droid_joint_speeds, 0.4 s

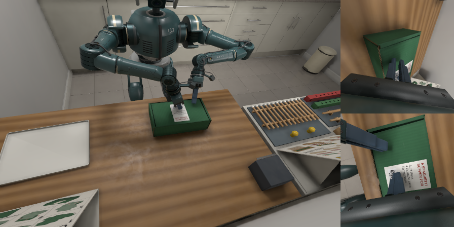R joints 102 20 -102 94 -74 61 -17, 456 36 94, 3 36 -93, 100 -4 2, 0. L joints 86 54 -92 138 42 -71 -18, 436 122 96, 67 -24 -71, 66 -24 71, 9. Torso joints 243. Base. Camera 957 -220 712, -59 25 -77, 27 96 10

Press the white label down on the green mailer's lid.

[0.16, 0.16, 0.12, 0.20, 0.11, 0.15, 0.06, 0.64, 0.24, 0.07, 0.19, -0.07, 0.51, -0.08, -0.17, 0.55, 0.001, 0.000, 0.000, 0.000]
